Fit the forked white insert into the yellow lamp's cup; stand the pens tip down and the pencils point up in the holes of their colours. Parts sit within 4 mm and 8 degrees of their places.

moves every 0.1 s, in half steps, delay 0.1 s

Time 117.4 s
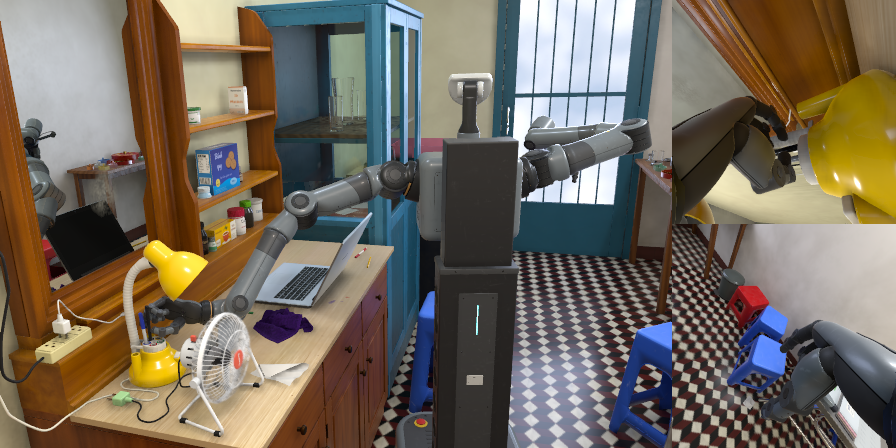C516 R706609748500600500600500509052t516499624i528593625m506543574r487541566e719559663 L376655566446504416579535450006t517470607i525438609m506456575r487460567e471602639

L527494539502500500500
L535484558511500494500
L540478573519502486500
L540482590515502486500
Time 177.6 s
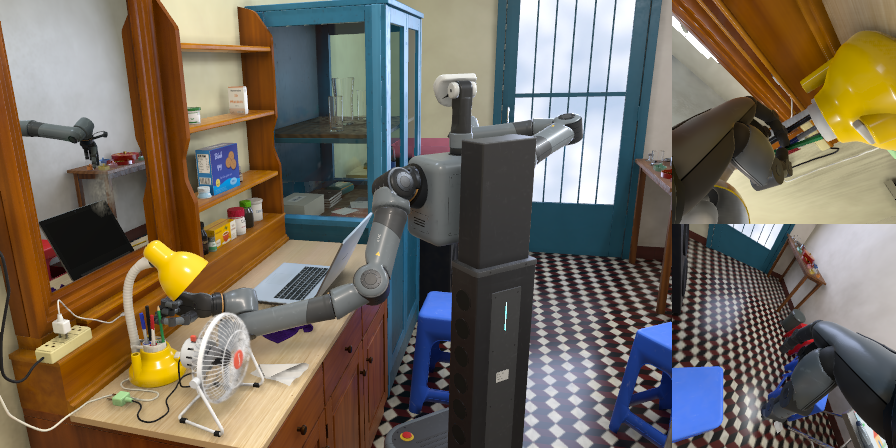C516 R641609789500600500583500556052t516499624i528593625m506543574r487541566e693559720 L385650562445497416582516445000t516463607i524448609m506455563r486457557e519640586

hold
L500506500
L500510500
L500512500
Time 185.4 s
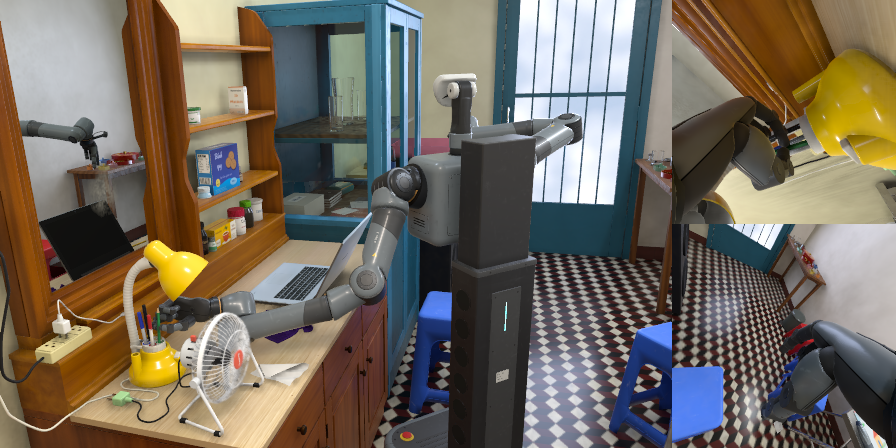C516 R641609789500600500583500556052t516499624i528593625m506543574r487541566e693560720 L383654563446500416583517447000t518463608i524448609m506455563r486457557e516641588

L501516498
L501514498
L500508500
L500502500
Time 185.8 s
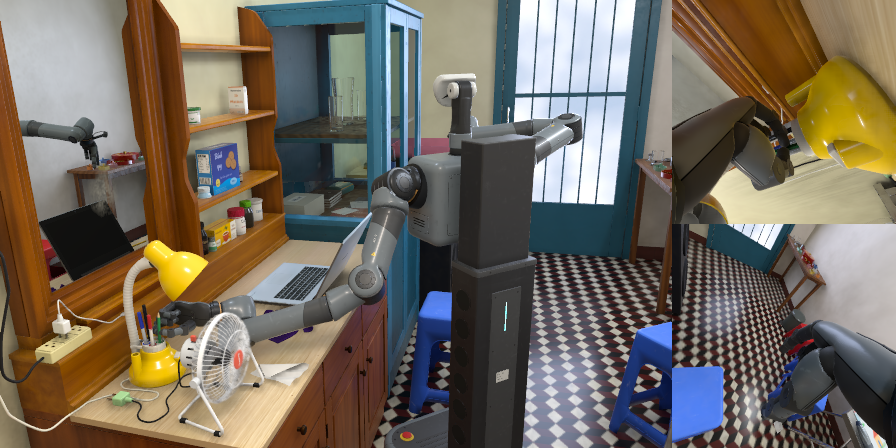C516 R641609789500600500583500556052t516499624i528593625m506543574r487541566e693560720 L383657563446500416583517447000t518463608i524448609m506455563r486457557e516640588

hold
hold
Lt501497499i500504497
Lt499500500i500501500
Lt500501500i500499500
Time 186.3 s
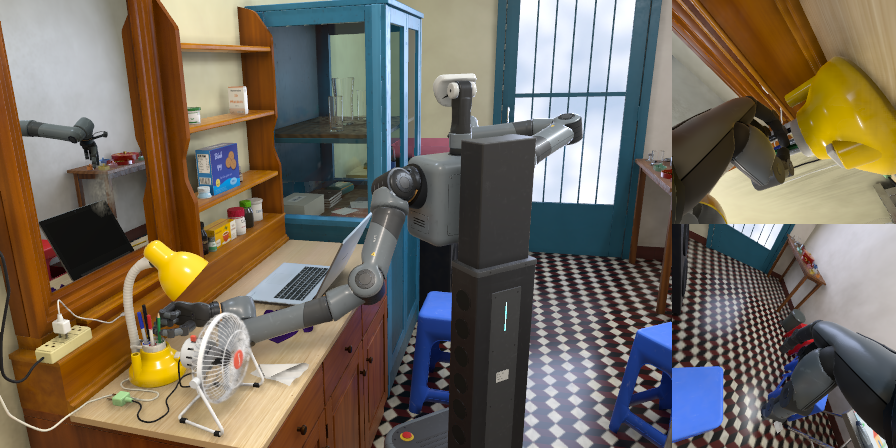C516 R641609789500600500583500556052t516499624i528593625m506543574r487541566e693560720 L383657563446500416583517447000t518463608i524448609m506455563r486457557e516640588

Lt500502500i500498500
Lt500503500i500497500
Lt500504500i500495500m500500501r500500501
Lt500506500i501492500m500501505r500501505
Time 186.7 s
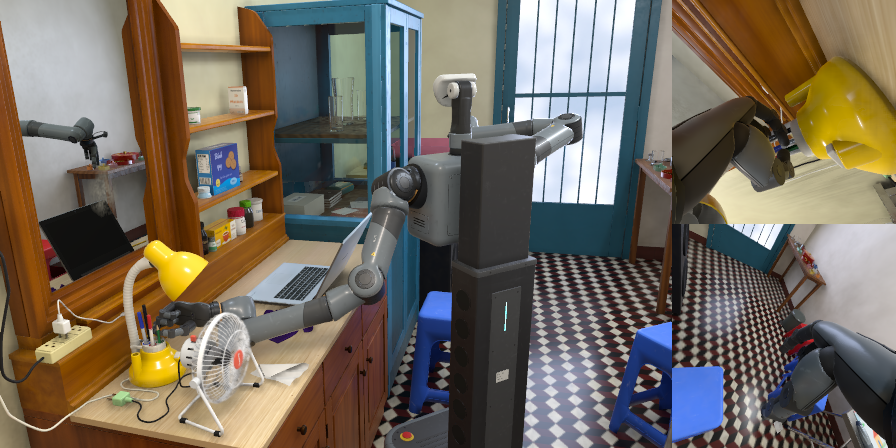C516 R641609789500600500583500556052t516499624i528593625m506543574r487541566e693560720 L383657563446500416583517447000t518466608i525445610m506455563r486457557e516640588

Lt500503500m500502507
Lm500501508r500501505
Lm500500506r500501505
Lm500499504r500501504
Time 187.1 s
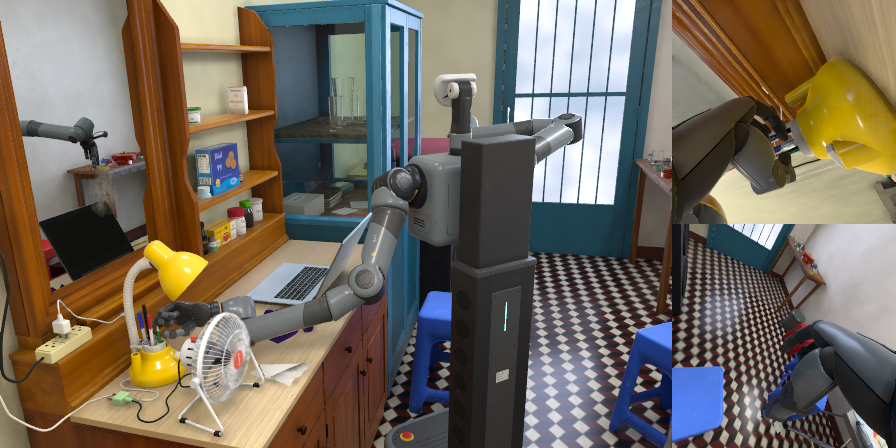C516 R641609789500600500583500556052t516499624i528593625m506543574r487541566e693560720 L383657563446500416583517447006t518470608i525438609m506457572r487459564e516640588

Lr500501503
Lm500500502
Lm500500501
hold
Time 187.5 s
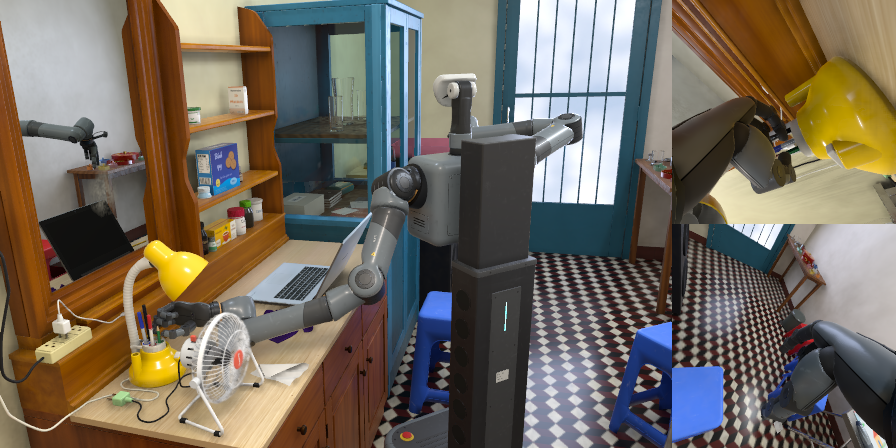C516 R641609789500600500583500556052t516499624i528593625m506543574r487541566e693560720 L383657563446500416583517447006t518470608i525438609m506456575r487460566e516640588

hold
hold
hold
hold
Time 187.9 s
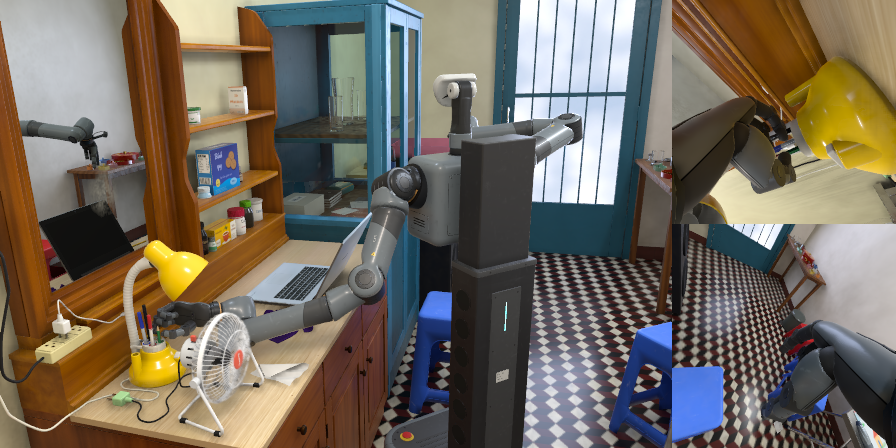C516 R641609789500600500583500556052t516499624i528593625m506543574r487541566e693560720 L383657563446500416583517447006t518470608i525438609m506456575r487460566e516640588

L512498516t500502500i500498500
L523496536502500499500e529530528
L531488551511500493500e540550554
L535478556518500489500e543556573
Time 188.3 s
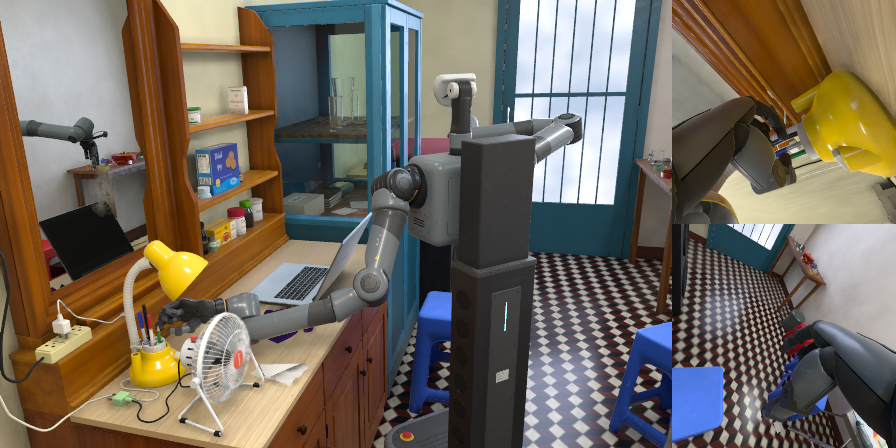C516 R641608788500600500583500556052t516499624i528593625m506543574r487541566e693560720 L388656570446505416583517448009t518471608i525436610m506456575r487460566e521646594

L536466548519504487500e538538555
L531458536515508486500e530506503
L530458532515508484500
L533450535519512478500
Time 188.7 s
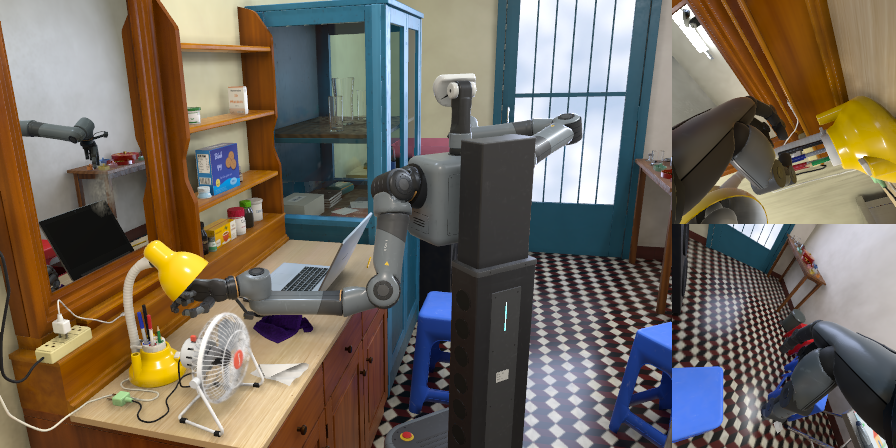C516 R641609789500600500583500556052t516499624i528593625m506543574r487541566e693559720 L395649579444522420583515446009t518472608i526436610m506456575r487460566e529649595

L539438543522516475500
L546432549523518471500
L545430551525518472500
L543430550525520472500
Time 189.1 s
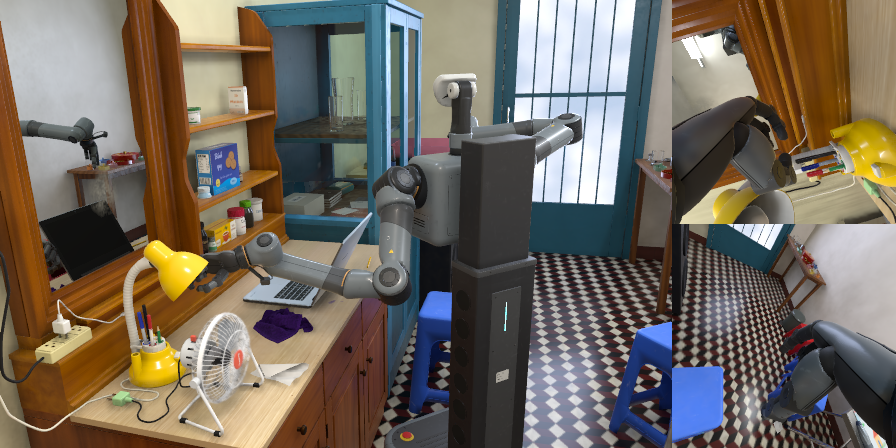C516 R641609789500600500583500556052t516499624i528593625m506543574r487541566e693559720 L404635589441546434577509437009t518472608i526436610m506456575r487460566e532632575

L544428549525518472500e492440456
L543428546525518472500e483480489
L541430546523518473500e473494500
L528452531516512482500e477496501
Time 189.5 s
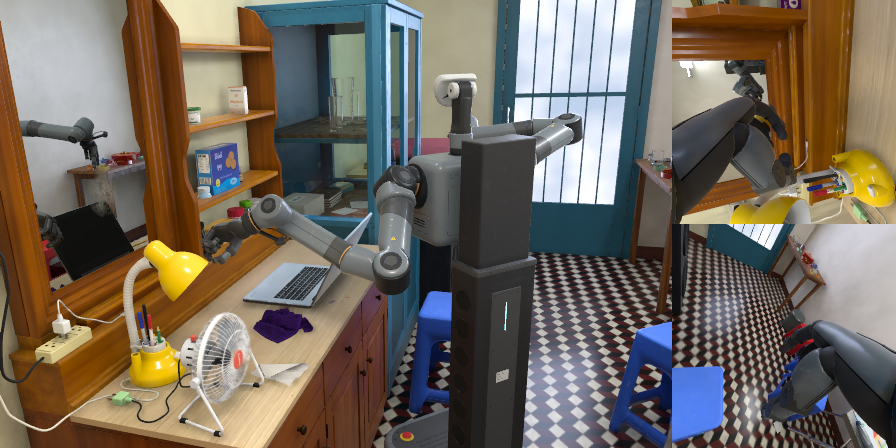C516 R641609789500600500583500556052t516499624i528593625m506543574r487541566e693560720 L414621600444568452569505428009t518472608i526436610m506456575r487460566e529624569

L511480512509504492500e487500502
L500498500
hold
L498500499500500500500
